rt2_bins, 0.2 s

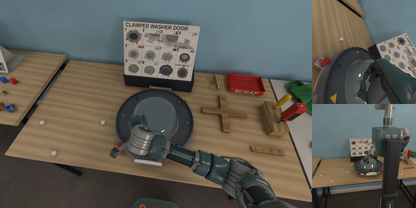R 408 116 958, 18 -17 -97, 81 58 5, 1, tips 18 34 106, 19 56 108, 6 43 70, -10 41 63, -21 39 57. Base. Camera 124 8 1603, 56 7 -82, 13 -99 0

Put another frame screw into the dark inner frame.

0 126 158 106 128 128 145 255 128 128 128 128 128 128 128 128 128 128 128 128 128 128 128 128 128 128
